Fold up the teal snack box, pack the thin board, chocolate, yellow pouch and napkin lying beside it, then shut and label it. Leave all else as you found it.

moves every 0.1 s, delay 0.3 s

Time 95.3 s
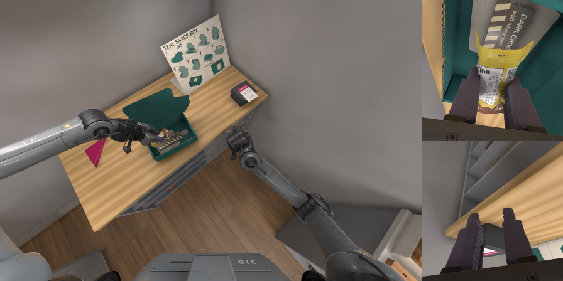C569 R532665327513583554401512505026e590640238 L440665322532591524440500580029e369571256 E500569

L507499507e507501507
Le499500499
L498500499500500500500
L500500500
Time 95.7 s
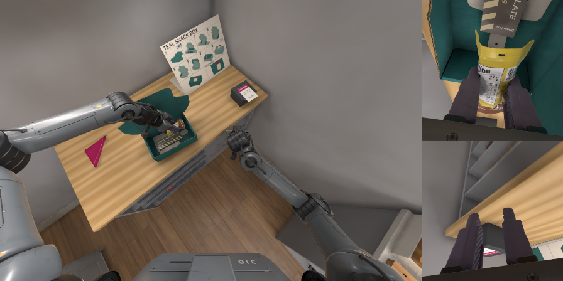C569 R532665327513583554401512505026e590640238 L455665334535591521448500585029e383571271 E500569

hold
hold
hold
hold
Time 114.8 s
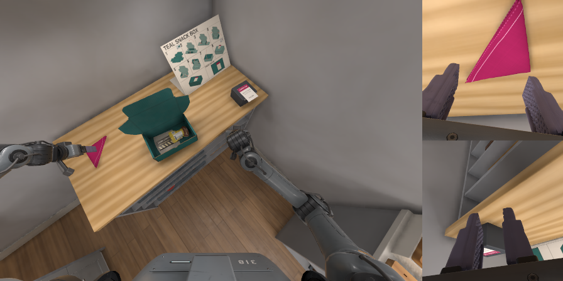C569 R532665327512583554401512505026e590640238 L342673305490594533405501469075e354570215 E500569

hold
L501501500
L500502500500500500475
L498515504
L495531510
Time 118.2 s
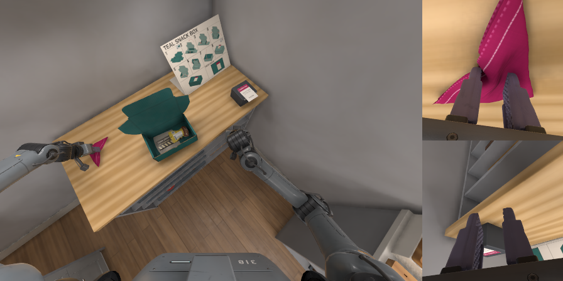C569 R532665327512583554401512505026e590640238 L337692311488594533406500466024e359576234 E500569

L501501500500500500497
hold
L501501500500500499497
hold
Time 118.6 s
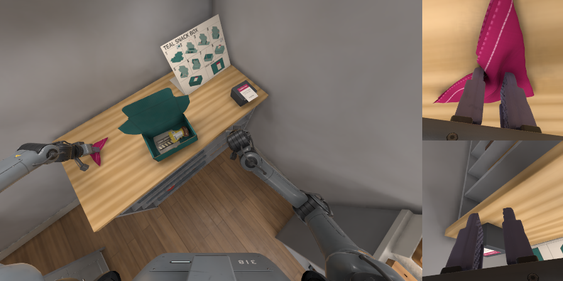C569 R532665327512583554401512505026e590640238 L337692311488594533406500466019e359576234 E500569

L500501500500500500497
hold
L501501500500500500497
hold
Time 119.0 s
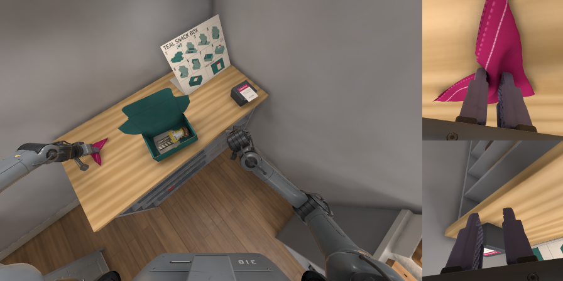C569 R532665327512583554401512505026e590640238 L337692311488594533406500466016e359576234 E500569

L500501500500500500497
hold
hold
L501501500500500500497
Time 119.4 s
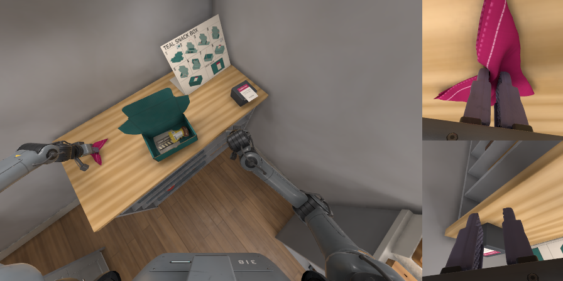C569 R532665327512583554401512505026e590640238 L337692311488594533406500466011e359576234 E500569

hold
L500501500
hold
L500500500500500500497
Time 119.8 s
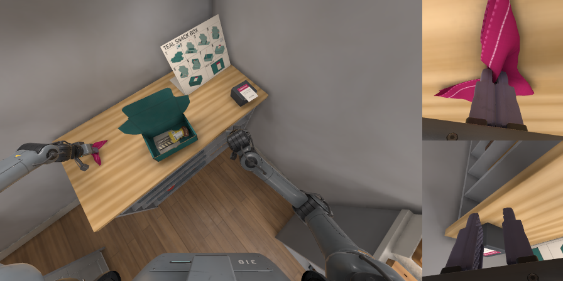C569 R532665327512583554401512505026e590640238 L337692311488594533406500466004e359576234 E500569

L500485500
L500467500
L500457501500500500504
L500456500
L500456500
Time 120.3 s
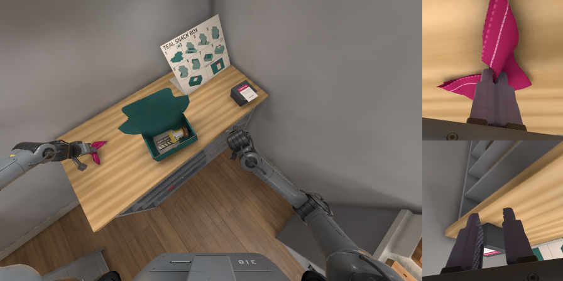C569 R533665327512583554401512505026e590640238 L337687311488594533406500466003e358575232 E500569

L500456500
L501456500
L503456499
L516463490499504499500
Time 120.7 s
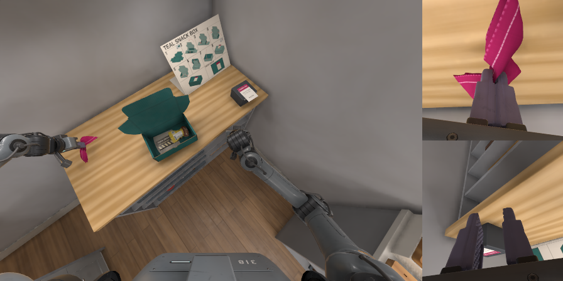C569 R532665327512583554401512505026e590640238 L337667311488594533406500466003e355570223 E500569

L532473480499509499500
L544486472500513500500
L550497468500515500500
L555501471500516500500e502505471
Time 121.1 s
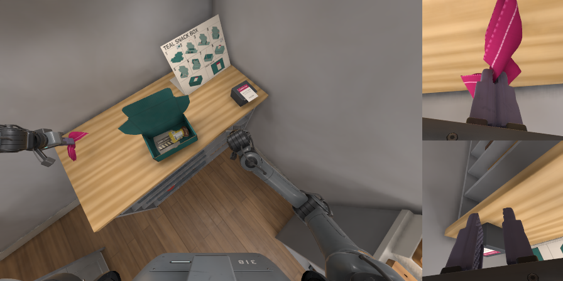C569 R532665327512583554401512505026e590640238 L342650308490594533404500470004e354568215 E500569

L559502476500516499500e502505480
L561502486499516499500e501504497
L563501496499516499500
L562501508500515499500
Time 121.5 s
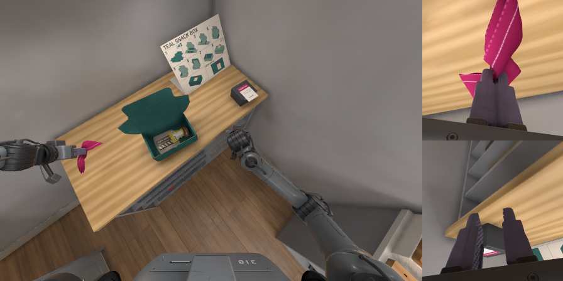C569 R532665326512583554401512505026e590640238 L362647296495594535401499490004e354569201 E500569

L560501517500514499500
L558500523500514500500
L557500526500513500500
L555500528500512500500
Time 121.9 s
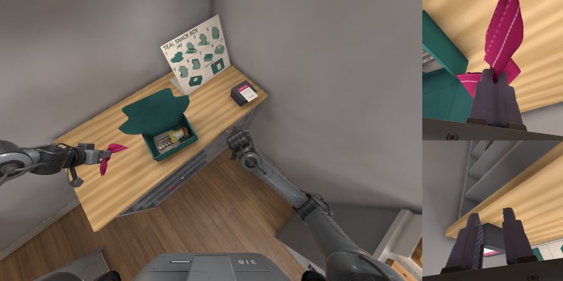C569 R532665326513583554401512505026e590640238 L392648295505594534401500516004e354569205 E500569

L552500531500511500500
L549500534500509499500e522493557
L546501536500508499500e526492554
L543500537500507500500e529494550
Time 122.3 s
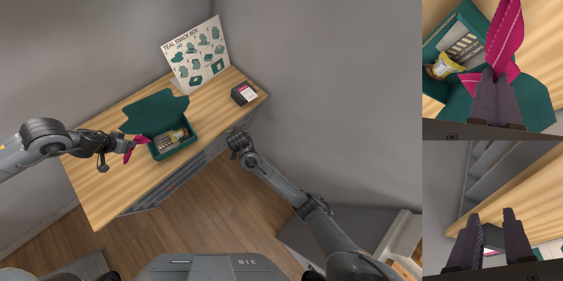C569 R532665327513583554401512505026e590640238 L417648307511594532406499535004e357566231 E500569

L542500536500506500500e530497544
L528500524501504500500
L510500509
L500500500
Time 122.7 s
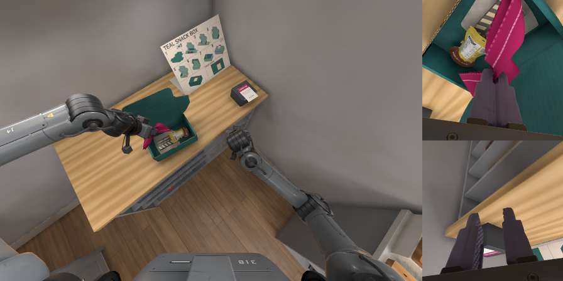C569 R532665327513583554401512505026e590640238 L438648323516594530411500546004e369563256 E500569

hold
hold
hold
hold
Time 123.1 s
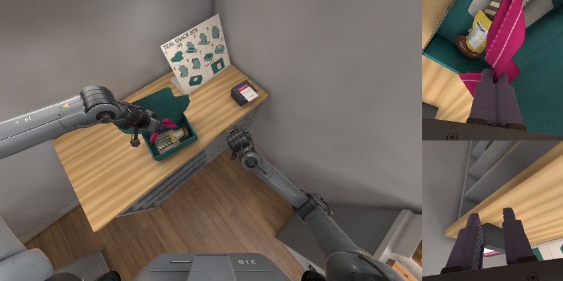C569 R532664326512583554401512505026e590640238 L443648327516594531412500548004e375562263 E500569

hold
L505518504
L510536506
L508543504
L502543501e508517507
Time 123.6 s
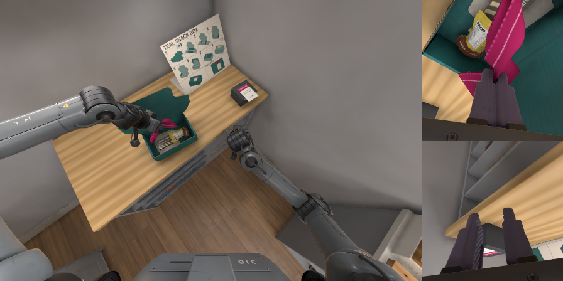C569 R532664327512583554401512505026e590640238 L443649327516594531412500548004e375562263 E500569

L498543500
L499541500
L500535499
L500525500
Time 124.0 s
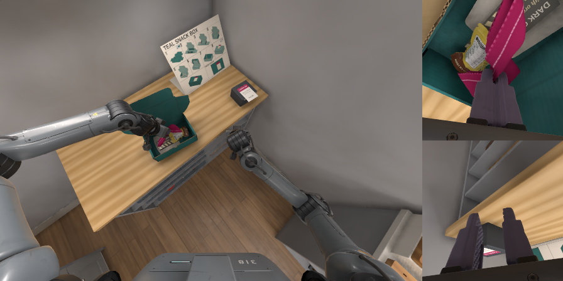C569 R532665327513583554401512505026e590640238 L445666329516594530412500548004e379571268 E500569

L499513500
hold
hold
hold
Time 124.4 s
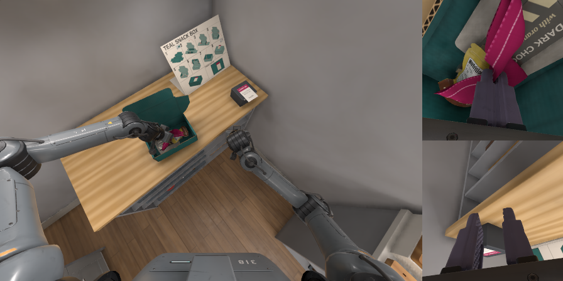C569 R532665327513583554401512505026e590640238 L445683329516594531412500548004e382579269 E500569

L500500500
hold
R500500500500500500514 L500500500500501500536
hold
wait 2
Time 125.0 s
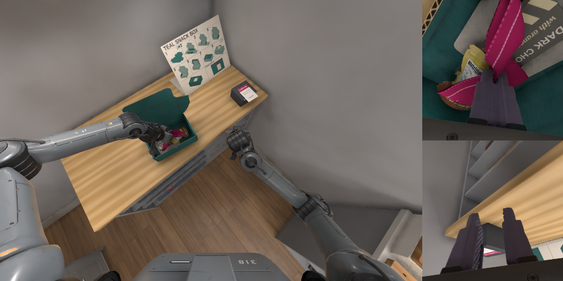C569 R532665327512583554401512505026e590640238 L445683328516594531412500548004e382579269 E500569

hold
hold
hold
hold
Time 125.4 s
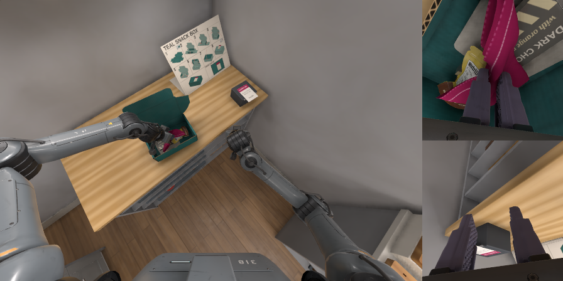C569 R532665327512583554401512505040e590640238 L445683328517594531412500548019e382579269 E500569

hold
Re499503497
hold
Re496504495
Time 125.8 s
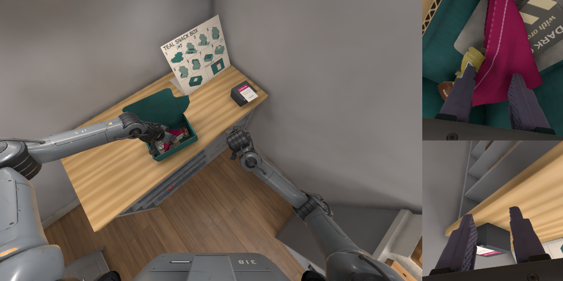C569 R532665327512583554401512505040e590640238 L445683328517594531412500548040e382579269 E500569

hold
Re494504495
hold
Re491504497
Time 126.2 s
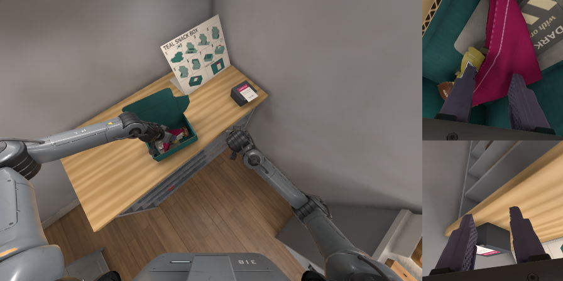C569 R532665327513583554401512505040e589641237 L445682328517594531412500548040e381579269 E500569

hold
Re490503500
Re487503501
Re488503502
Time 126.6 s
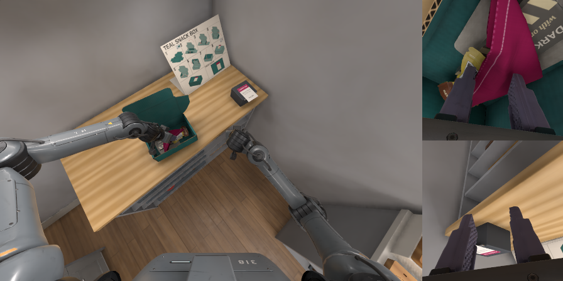C569 R532665327513583554401512505040e587642235 L445682328517594531412500548040e381579269 E500569

Re487503503
Re486502503 L500500500
Re486502504
R500500501500497500500e490501503 L500496500
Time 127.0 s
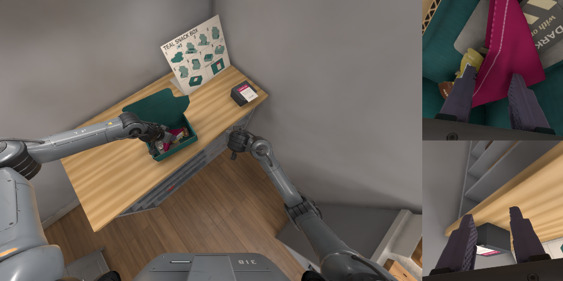C569 R532665327512583554401512505040e583643236 L445683329517594531412500548040e381579269 E500569

R504501502501486502500e508498499 L500481500e497488500
R507501504502475505500e533492498 L500467500e495481498
R510501504502471506500e551483500 L501462500499501500500e493480496
R510501504502470505500e553479499 L502463499499505500500e493482495
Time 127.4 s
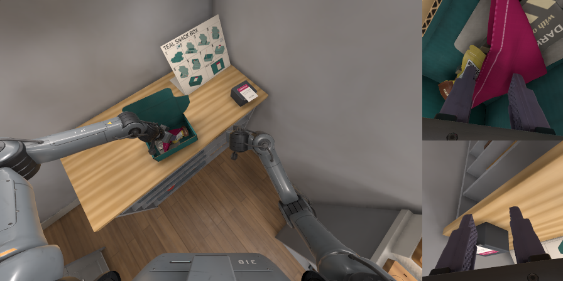C569 R533665327511583555401512503040e578644237 L445682328517594531412500548040e381579269 E500569

R509501503502470505500e543480496 L501469497500514500500e491485492
R508501502502470506500 L500478494500523499500e491487490
R508500502502470507500 L500487492500527499500
R509500502503470506500 L501492492500527499500
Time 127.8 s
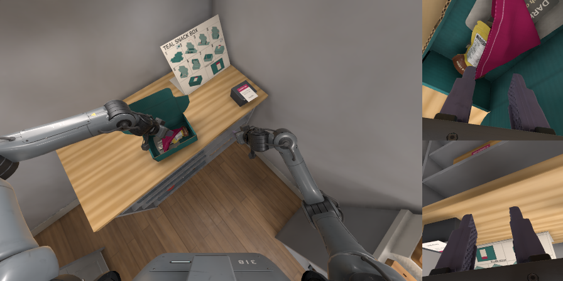C569 R537666328479581555409505458040e596638237 L446664328519594529416500554040e378571267 E500569

R511500502503470506500 L501494493501527499500
R510500501502470506500e516479518 L500496492501528499500
R510499500502471506500e516473525 L500497493500528499500
R511500500502471505500e514468530 L500496493500527500500
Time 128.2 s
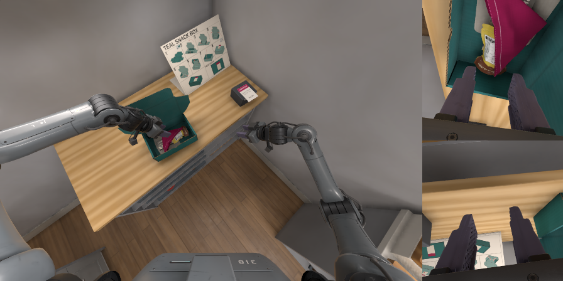C569 R540666329452577543433500426040e608631237 L446659325529593521440501580040e375566263 E500569

R512501499502470505500e509464535 L500497492500527500500
R512500499502473505500e502465535 L500497492500525499500
R507499500501485503500e499479521 L499498496500514499500
R502500500500496501500e499493506 L499500498500504500500
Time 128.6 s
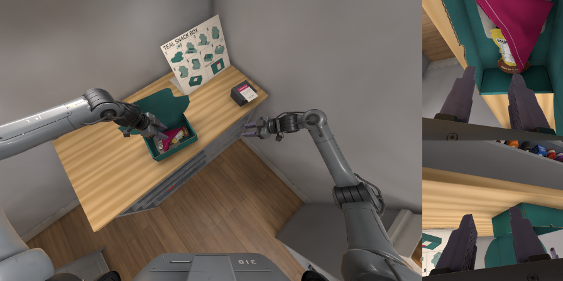C569 R544666329432571518473499404040e614620247 L446657322536593508479500598040e375564264 E500569

hold
R499500499500500500500
L501499501
R500495500e500495500 L500495501e500494500
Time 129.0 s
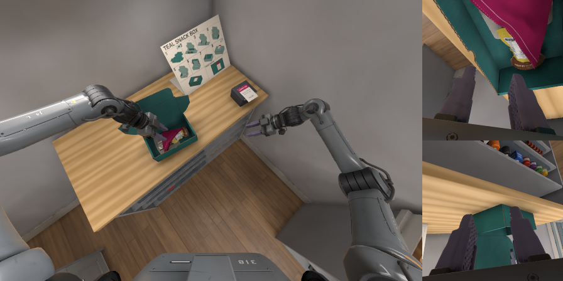C569 R548666329426567502498500400040e615610257 L445656319538593499502500600040e377563265 E500569

R500488500e500488500 L500488500e500486500
R500481501e500482500 L500481501e500481500
R500476501e501479500 L500476500e499478499
R500476500e501479500 L500476500e499479499
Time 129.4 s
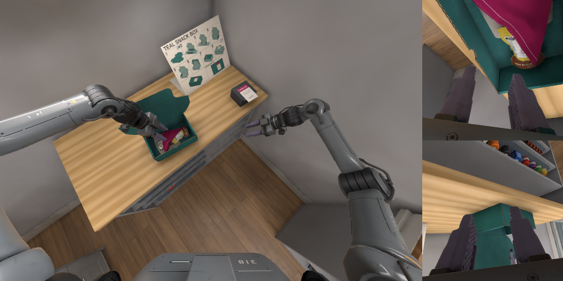C569 R548666328426567501498500400040e615611257 L445656319538593499502500600040e377563265 E500569

R500478500e501480500 L500479500e500480500
R500481500e500481500 L500481500e500481500
R500482500e500481500 L500482500e500482500
R500481500e500481500 L500482500e500481500
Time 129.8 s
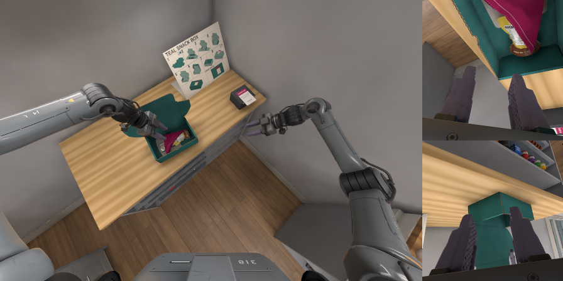C569 R548664328426567502498500400040e615611257 L446655320538593499502500600040e376563265 E500569

R500481500e500481500 L500482500e500481500
R500483500e499482500 L500482500e500482500
R500488500e498483500 L500487500e501483501
R500495500e499490500
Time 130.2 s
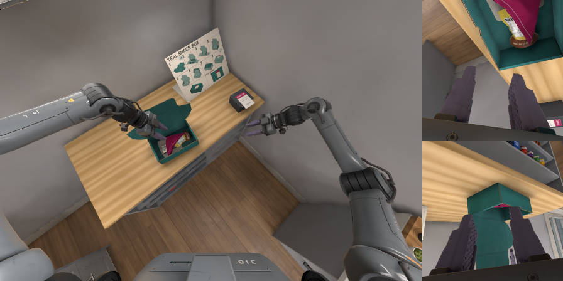C569 R548664328426567502498500400040e615611257 L446655320538593499502500600040e377563265 E500569

hold
hold
hold
L500499500
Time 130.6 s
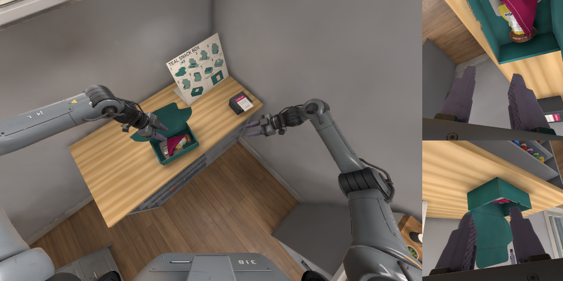C569 R548666329426567502498500400040e615610257 L446657320538593499502500600040e377562266 E500569

B500500501
B501497508
B503493520
B505488533
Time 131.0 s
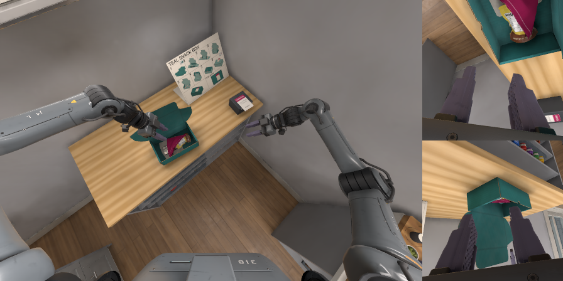C569 R548666328426567502498500400040e615610257 L446656320538593499502500600040e377562266 E500569

B508484545
B510481556
B511478564
B511476569
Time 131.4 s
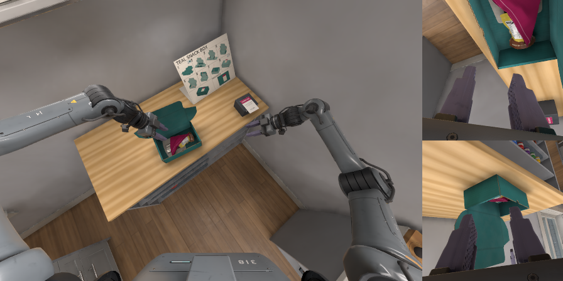C569 R548666328426567502498500400040e615610257 L446656319538593499502500600040e377562265 E500569

B512476571
B512476571
B512477568
B510479562
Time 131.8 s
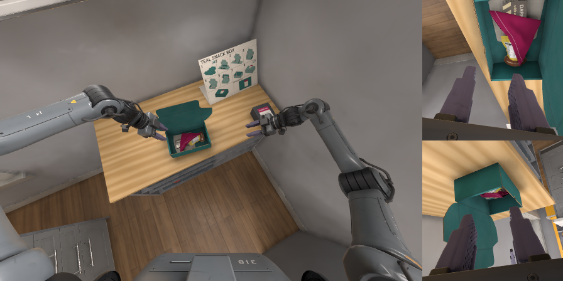C569 R548666328426567501498500400040e615610253 L446656319538593499502500600040e377562268 E500569

B509481554
B507485544
B505490532
B503494518
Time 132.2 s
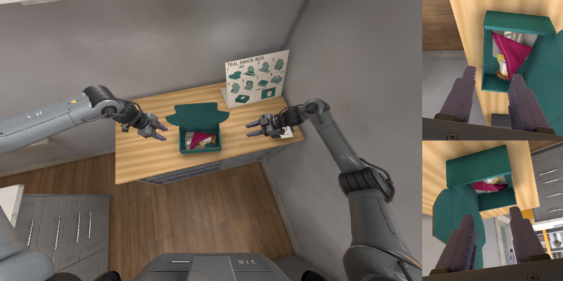C569 R548666329426567501498500400040e615610254 L446656320538593499502500600040e377562268 E500569

hold
hold
hold
hold
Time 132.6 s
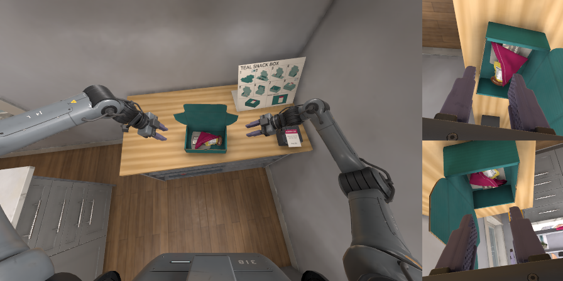C569 R548666328426567501498500400040e615610257 L446656320538593499502500600040e377562266 E500569

hold
R499500525e488484524 L500500524
R497501548e473467548 L499500548
R495500553e463466549 L500499553
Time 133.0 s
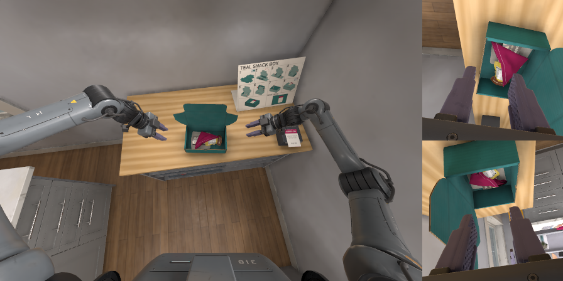C569 R548666328426567502498500400040e615610257 L446656320538593499502500600040e377562265 E500569

R493506539e457473541 L500500542
R489512527e453480534 L500504536
R481517518e460493521 L502509541
R474523508e469505510 L506517540
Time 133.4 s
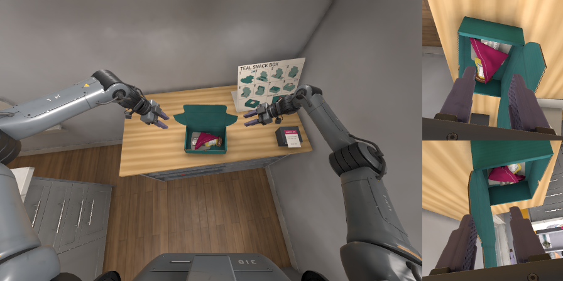C569 R546667346425566501498500400040e604600272 L446656338538593499502500600040e386563274 E500569

R474526501 L511528522
R478522499 L513534505
R487512500 L512533499
R496504500 L511527500
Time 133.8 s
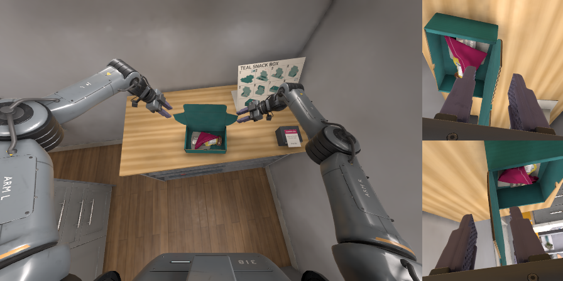C569 R538674353425567501498500400040e586596283 L447660353538592499502500600040e403566285 E500569

L507515501
L502505500
L499500500
hold
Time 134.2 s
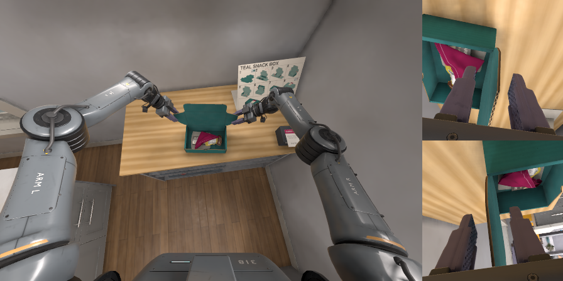C569 R532680353426567502498500400040e580598284 L453675355538593499502500600040e411575287 E500569

hold
hold
hold
R499500501
hold
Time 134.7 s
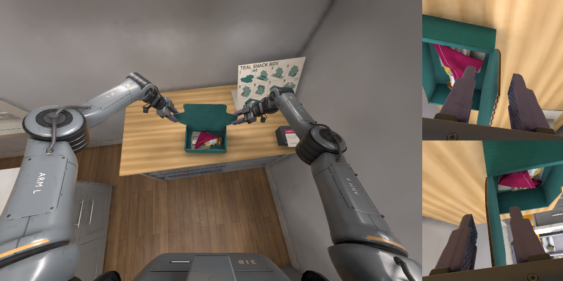C569 R532680353426567502498500400040e580598284 L453675355538593499502500600040e412576287 E500569

hold
hold
R500500500500500500460 L500500500500500500460
R500500500 L500500500
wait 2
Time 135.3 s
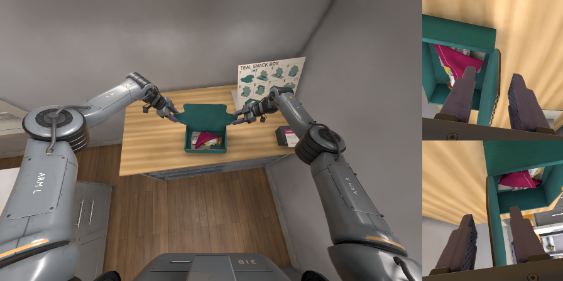C569 R532680353426567502498500400040e579598284 L453675355538593499502500600040e412576287 E500569

hold
hold
hold
hold
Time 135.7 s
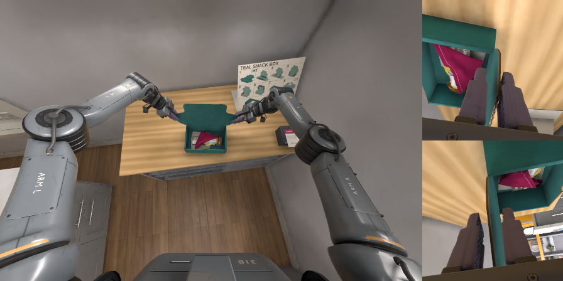C569 R532680353426567502498500400018e579598284 L453675355538593499502500600010e412576287 E500569

R499502498500501500500 L500500499500499500500
R497503496499505500500 L501500498500495500500
R497502494499510500500 L501500496500490500500
R498501494500512500500 L502500494500488500500
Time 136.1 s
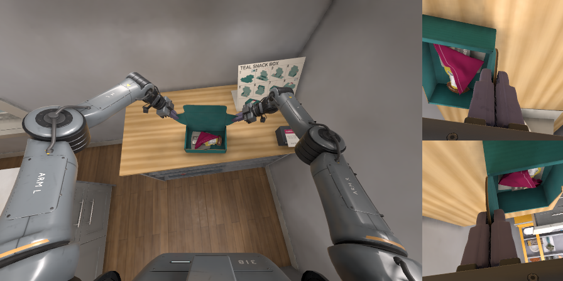C569 R532680353426567502498500400006e579598284 L453675355538593499502500600006e412576287 E500569

R498501495501512501500e529529470 L503500493500487500500
R497501494500517501500e526533464 L503500493500483500500
R495501492500523501500e526537455 L504500491500477500500
R495501491501526500500e521535453 L506500490500474499500
